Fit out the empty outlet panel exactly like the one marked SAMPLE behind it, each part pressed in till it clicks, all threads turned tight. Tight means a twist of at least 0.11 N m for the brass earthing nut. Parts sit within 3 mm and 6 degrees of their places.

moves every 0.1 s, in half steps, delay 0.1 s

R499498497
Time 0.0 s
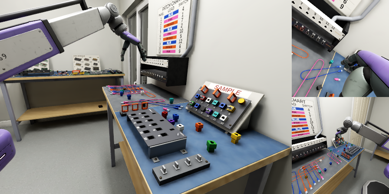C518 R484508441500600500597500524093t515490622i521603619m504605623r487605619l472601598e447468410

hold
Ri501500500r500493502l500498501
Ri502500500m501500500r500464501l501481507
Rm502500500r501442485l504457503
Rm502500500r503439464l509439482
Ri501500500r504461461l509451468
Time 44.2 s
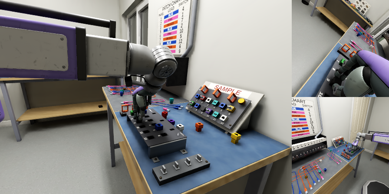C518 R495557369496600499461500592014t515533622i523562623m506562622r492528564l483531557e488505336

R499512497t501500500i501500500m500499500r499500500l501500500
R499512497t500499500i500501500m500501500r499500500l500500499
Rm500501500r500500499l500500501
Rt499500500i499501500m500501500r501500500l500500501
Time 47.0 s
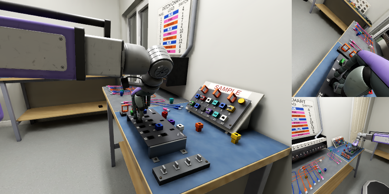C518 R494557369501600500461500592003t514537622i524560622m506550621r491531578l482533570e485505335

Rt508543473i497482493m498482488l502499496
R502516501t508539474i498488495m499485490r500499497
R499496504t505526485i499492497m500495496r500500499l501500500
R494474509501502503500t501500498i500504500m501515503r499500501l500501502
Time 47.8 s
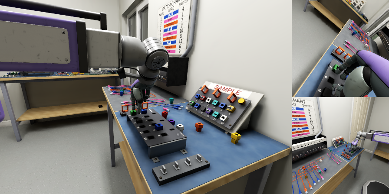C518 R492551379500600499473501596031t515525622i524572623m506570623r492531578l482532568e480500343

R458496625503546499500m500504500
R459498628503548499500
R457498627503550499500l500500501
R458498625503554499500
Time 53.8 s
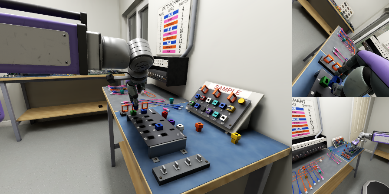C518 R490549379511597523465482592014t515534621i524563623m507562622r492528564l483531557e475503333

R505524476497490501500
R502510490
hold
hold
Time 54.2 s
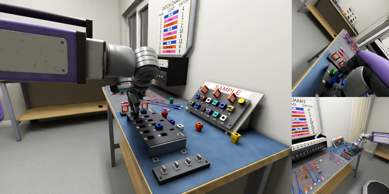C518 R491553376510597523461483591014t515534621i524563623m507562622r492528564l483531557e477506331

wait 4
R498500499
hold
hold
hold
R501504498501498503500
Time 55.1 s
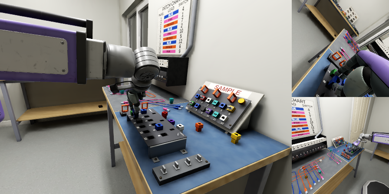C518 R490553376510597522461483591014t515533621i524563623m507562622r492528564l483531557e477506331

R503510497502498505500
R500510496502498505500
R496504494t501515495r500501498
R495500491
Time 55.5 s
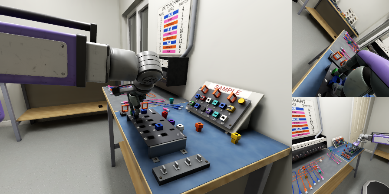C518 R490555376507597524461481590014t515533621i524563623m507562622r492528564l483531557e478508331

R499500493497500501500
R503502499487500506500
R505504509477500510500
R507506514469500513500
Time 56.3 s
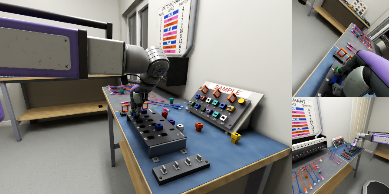C518 R491556377497600501462498592014t515533622i524562623m507562622r492529564l483531557e484505342

R499498497500500500500
hold
R499502497t501508497i499496499m499496498r500500499l501500500
R499510497t501500500i500499500m500501500r500500499l501500500
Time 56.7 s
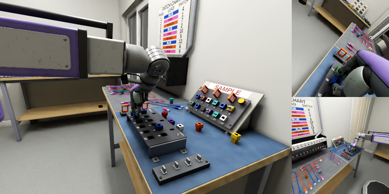C518 R491557377497600501462498592014t515533622i524562623m506562622r492529564l483531557e484505342

R501512498t500499500i500501500r499500500l500500501
R500508500i500501500r499500500l500500501
Rt500499500i500501500m500501500r500500499
Ri500501500r500500499
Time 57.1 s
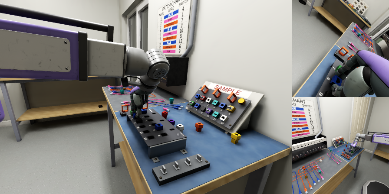C518 R491558378497600501462498592018t515531622i524564623m507563622r492529565l483531557e484506342

R499490497499500497500t500496500i500504500m500504500
R497476497498500495500i500503500m500503500
R494472498499500493500m500502500r500500503l500500502
R496482499t500499500i500501500r500500505l500500506
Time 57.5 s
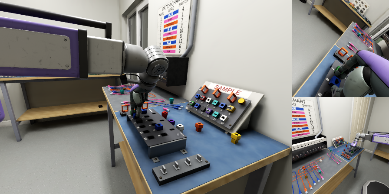C518 R491555377500600500462500592025t515527622i524567623m507567622r492529565l483531557e483503342

Ri500501500m500501501r499502509l500499507
R501498498l500501506
Rr500501505l500501504
Rt500503500i500496500m500498500r500501505l500502507
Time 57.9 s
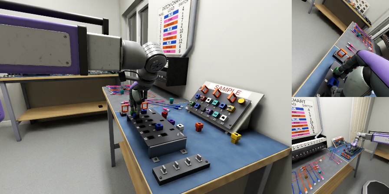C518 R491555377500600500462500592026t515527622i524567623m507568623r491530574l482531565e483503342

R500500496t500506500i500494500m500494500r500501504
R500502496i500493499
Rt500505500i500494499m500494500
Rt500505500i500496499m500494500
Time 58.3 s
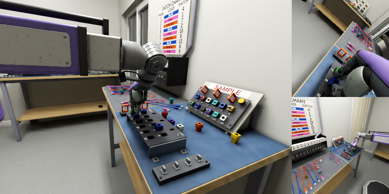C518 R491555377500600500462500592013t515532622i524560622m507562623r491531578l482532570e483503342

R499500497m500494500
R499502497t500504500i500498500m500494500
Rt500505500i500501501m500494500
R501502498t500505500m500495500
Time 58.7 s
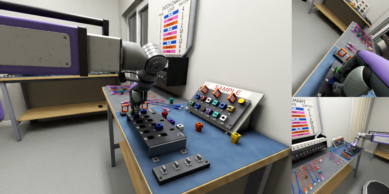C518 R491555377500600500462500592004t515538622i524558622m507554623r491531579l482532570e483503342

R501508498t500505500i500498500
R499516497t500505500i500495499
R499520497t500500499
R501524498t500500499i500495499
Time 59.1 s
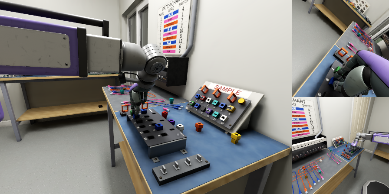C518 R491556377501600501462500592000t515540623i524555621m507551623r491531579l482532570e483504342

R501524498t501510496i499498499m499495498r500500498
Rr500499497l500500499
Rr500499496l500500498
R503524499
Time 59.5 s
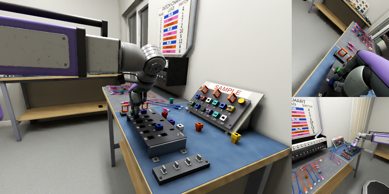C518 R491556377501600501462500592000t514539622i523553621m506550622r492531576l482532568e482504342

hold
R503514499t502508497i500502500m500499499l501500500
R503494499t501498499i501509502m501508501r499500500l500500501
R507480503499512504500t501486500i501515502m501519501r500501502l500500502
R517472511499534502500t500481501i500515502m500522501l500501503
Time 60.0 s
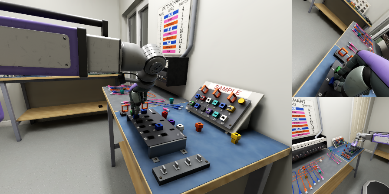C518 R492555377501600500464500593007t515537621i524561622m507558623r491531576l482532568e482503342

R527474518500558500500i500514501
R536482523500576500500i500508500r500500501
R540486525502586501500
R542492525503592499500l500500501
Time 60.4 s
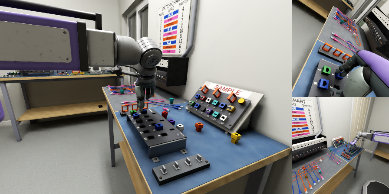C518 R498551382499600499509501600037t515522622i524573624m506574623r491532578l482533570e477500342

R538494524501592498500
R535496525501592498500
R535496525501592498500
R535498525501592496500
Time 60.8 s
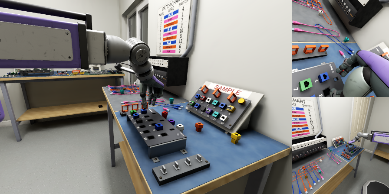C518 R505551387498600499565502576037t515521622i524574623m506574623r491532579l482532570e470499349

R537500526500592496500
R537502526499592497500
R536504523499592497500
R536508523499592497500
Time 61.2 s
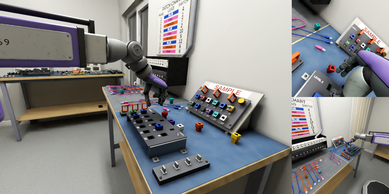C518 R512552392499600500597501525037t515521622i524574623m506574623r491532579l482532570e468500365

R536514523499594497500i500499500
R536520523499594497500
R532526522499590497500
R530530521498584499500
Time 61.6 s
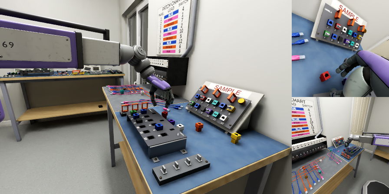C518 R519556396500600501593500464037t515521622i524573623m506574623r491532579l482532570e474504384

R526530515498570499500
R518524509500552500500
R509514506500532500500
R504506501
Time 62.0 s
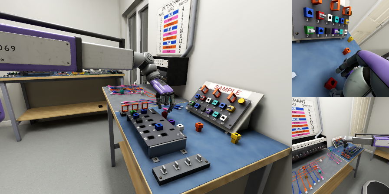C518 R523561399500600501574500432037t515521622i524573623m506574623r491532579l482532570e483508396

hold
R499498497
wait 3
R499508497t500505500i500493500m500495500
R499518497t500506500i500492500m500494500
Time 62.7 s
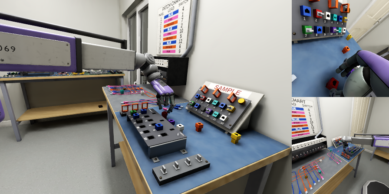C518 R523561399500600500573500431037t515521622i524573623m506574623r491532579l482532570e483509397

R501522498500498500500t500506499i500491499m500494499
R501518498t500505500i500492499m500494500
Rt500505500i500494499m500494500
Rt500504500
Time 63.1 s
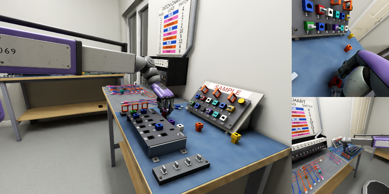C518 R523565399500600500573500432020t515528622i524562623m506566623r491532579l482532570e483512397

Rt500500499i500501501m500494500
Rm500494499
Rt500502500i500499500m500499500
R498496499t501511497i499495499m500498498r500499498l501500499
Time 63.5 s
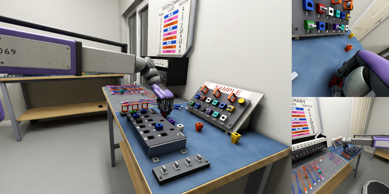C518 R523565399500600500573500432018t515528622i524562623m506560623r491532579l482532570e483512397

R498478499t501518495i499492498m500495497r500499496l501499496
R497458497500502500500t502520493i498491498m500491496l502499496
R489438489500510494500r500499496l502499496
R476436480500520489500i498490497r500499496l501499496
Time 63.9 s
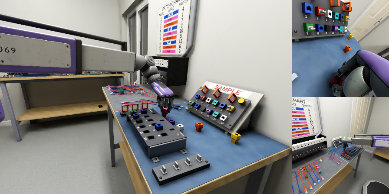C518 R523560399500600500573500431014t515532622i523560622m507561623r492531575l483532567e483507397

R448446462499532482500m499491496r500499496l501499496
R422462443496542477500r500499496l501499496
R410482434495546474500r500499496l501500496
R414496435494542476500
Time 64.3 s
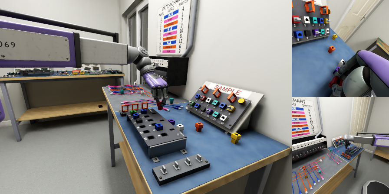C518 R513551391513599498555491417014t515532622i523560622m506561623r492529571l484530561e470503393

R432510449493532484500r500499496l500500498
R454514464493520491500
R477512482495512496500r500500496l500500498
hold
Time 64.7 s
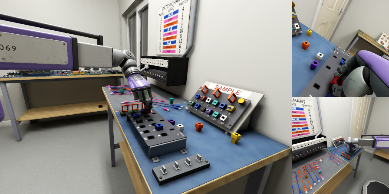C518 R501552382523597491537483409014t515532622i523560622m506561623r492528568l484530558e461507391

hold
Rr500500497
hold
R499502497503502499500
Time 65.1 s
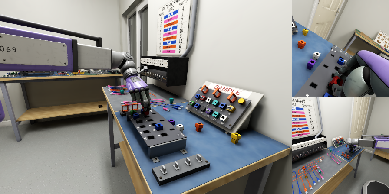C518 R501553382523597490535482408014t515532622i523560622m506561623r492528565l483531557e461507391

R500510496503504497500
R498512495503506497500
R494506493
R493500497
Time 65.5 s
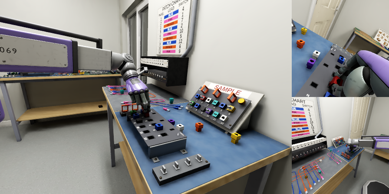C518 R501555382524597491532483407014t515532622i523560622m506561623r492528565l483531556e461509391

R493498501
R499500504504500506500
R505502498508500518500
R514506493512500529500t501518494i499491498r500500498
